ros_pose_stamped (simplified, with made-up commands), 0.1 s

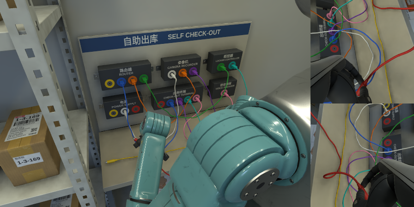R 402 -58 105, 19 -51 -84, 86 50 -11, 1, tips 18 35 106, 18 58 107, 6 45 63. L 459 272 109, 37 53 -76, -67 72 17, 1, tips 17 -35 106, 18 -57 108, 6 -45 63. Base. Camera -62 400 625, 78 -30 -54, -38 -93 -2
right_pose: {position: {x: 0.4018, y: -0.0575, z: 0.1046}, orientation: {x: 0.463, y: 0.839, z: -0.185, w: 0.216}}
right_gripper: {position: 0.0009}
right_thumb: {thumb_x: 0.0177, thumb_y: 0.0354, thumb_z: 0.1060}
right_index: {index_x: 0.0184, index_y: 0.0578, index_z: 0.1074}
right_middle: {middle_x: 0.0064, middle_y: 0.0446, middle_z: 0.0628}
left_pose: {position: {x: 0.4590, y: 0.2716, z: 0.1085}, orientation: {x: -0.318, y: 0.883, z: 0.200, w: 0.281}}
left_gripper: {position: 0.0010}
left_thumb: {thumb_x: 0.0173, thumb_y: -0.0347, thumb_z: 0.1060}
left_index: {index_x: 0.0185, index_y: -0.0569, index_z: 0.1078}
left_middle: {middle_x: 0.0064, middle_y: -0.0446, middle_z: 0.0627}
base: {forward: 0.0000, left: 0.0000, turn_left: 0.000}

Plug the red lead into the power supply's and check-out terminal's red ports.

right_pose: {position: {x: 0.4196, y: -0.0193, z: 0.1087}, orientation: {x: 0.400, y: 0.870, z: -0.181, w: 0.225}}
right_gripper: {position: 0.0000}
right_thumb: {thumb_x: 0.0179, thumb_y: 0.0385, thumb_z: 0.1046}
right_index: {index_x: 0.0186, index_y: 0.0547, index_z: 0.1055}
right_middle: {middle_x: 0.0064, middle_y: 0.0444, middle_z: 0.0629}
left_pose: {position: {x: 0.4743, y: 0.2587, z: 0.1123}, orientation: {x: -0.249, y: 0.892, z: 0.215, w: 0.310}}
left_gripper: {position: 0.0000}
left_thumb: {thumb_x: 0.0176, thumb_y: -0.0389, thumb_z: 0.1041}
left_index: {index_x: 0.0190, index_y: -0.0529, index_z: 0.1058}
left_middle: {middle_x: 0.0064, middle_y: -0.0447, middle_z: 0.0626}
base: {forward: 0.0001, left: 0.0000, turn_left: 0.000}
